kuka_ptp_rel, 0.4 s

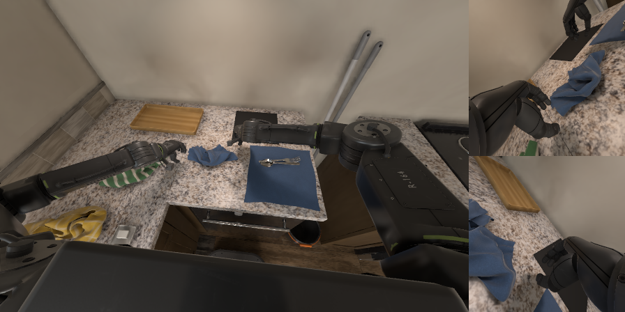R joints 79 14 -107 80 38 -47 73, 596 37 1001, 9 3 -100, 93 36 10, 22, tips 13 24 103, 18 58 105, 3 60 105, -10 61 102, -23 62 92. L joints 32 71 -59 117 30 -40 49, 486 273 1002, 14 -4 -99, -96 24 -15, 35, tips 12 -16 104, 18 -63 105, 4 -63 106, -11 -63 102, -23 -65 92. Torso joints 882. Base. Head 6 54. Camera 127 9 1542, 58 6 -81, 10 -100 0

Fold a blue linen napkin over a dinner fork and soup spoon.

R: PTP_REL {A1 -1.69, A2 -9.69, A3 -1.62, A4 -15.19, A5 14.69, A6 9.97, A7 -20.58}
R: GRIP(26.6)
R: SET_index({index_x 0.0, index_y -1.1, index_z 0.3})
R: SET_middle({middle_x 0.0, middle_y -1.0, middle_z 0.5})
R: SET_ring({ring_x 0.0, ring_y -1.1, ring_z 0.0})
R: SET_little({little_x 0.0, little_y -1.0, little_z -0.5})
L: GRIP(34.9)
